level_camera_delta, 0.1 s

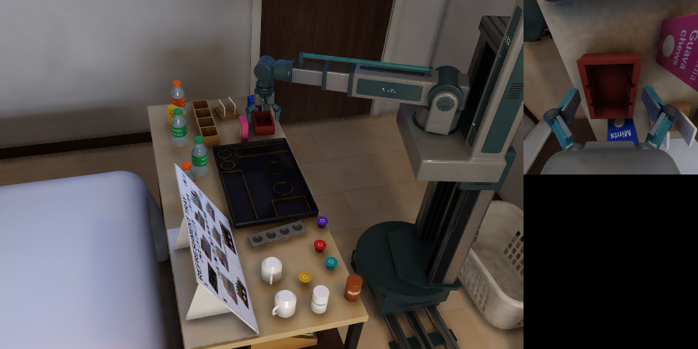R 49 1192 1694, 0 100 0, -99 0 -15, 96. Base. Camera 1225, 2 66 75, 100 -4 0

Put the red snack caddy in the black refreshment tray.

R500500500499501500460
